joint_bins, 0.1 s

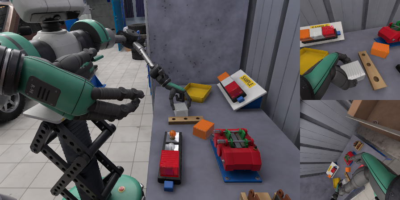R joints 23 62 21 106 105 -82 87, 459 -314 408, 15 98 -14, 78 -20 -60, 96, tips 15 -12 123, 21 106 124, 4 106 125, -13 107 122, -28 104 102. L joints 59 80 -86 122 23 -36 109, 462 241 37, 19 -47 -86, -92 -38 1, 53, tips 15 -14 124, 24 -82 126, 6 -82 125, -10 -40 63, -21 -40 56. Torso joints 304. Base. Camera 634 -587 513, -33 83 -45, 94 34 -8

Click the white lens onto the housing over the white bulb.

128 128 128 128 128 128 128 255 128 128 128 128 128 128 128 128 128 128 128 128 128 128 128 129 130 129 130 131 127 126 101 128 128 128 128 128 128 128 128 128 128 128 128 128 128 127 128 128 128 128
